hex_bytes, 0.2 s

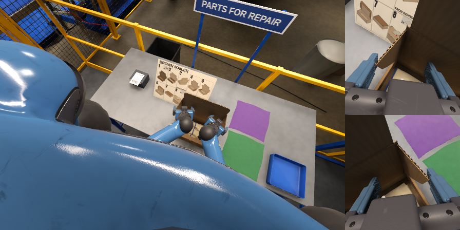R 275 756 274, 51 71 48, 69 -1 -72, 94. L 67 755 367, 3 71 71, 100 0 -4, 94. Base. Camera 962, 0 92 40, 100 0 0

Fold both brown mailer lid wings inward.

7FE85C7978A980078E0077F57BC7B27747FE88F000800800800
